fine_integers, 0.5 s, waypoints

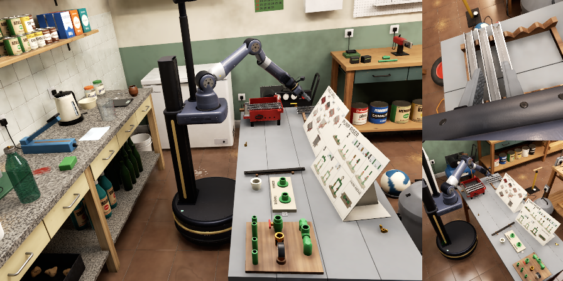R 719 254 117, 72 -1 -69, 0 -100 1, 29. Base. Camera 405 -1937 914, -16 88 -44, 99 13 -10
71906,25359,11673,28783,69,12249,2868,0,0,0

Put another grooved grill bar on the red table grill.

77405,23444,7745,28815,93,12149,2868,-6,18,0
